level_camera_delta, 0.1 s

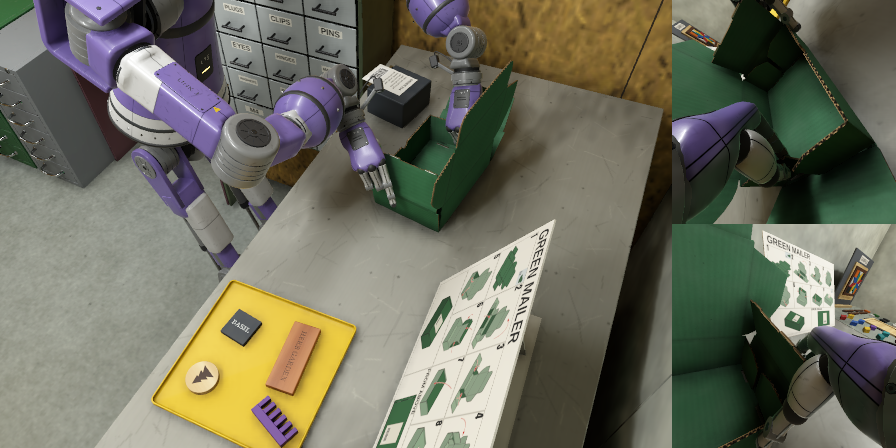R 63 834 785, 34 93 -12, 16 -19 -97, 72, tips 15 -13 123, 15 106 123, 6 44 75, -10 40 66. L 253 872 935, 32 94 -8, 39 -6 92, 0, tips 8 -36 124, 18 -47 123, 7 -45 63, -10 -43 56. Base. Camera 914, -4 77 63, 100 5 0

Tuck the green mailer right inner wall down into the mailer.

R514496516493499510499t503502500i500499500m500500500r500500500 L494518502502502502501t512460480i506527483m500500500r500500500 B500500500
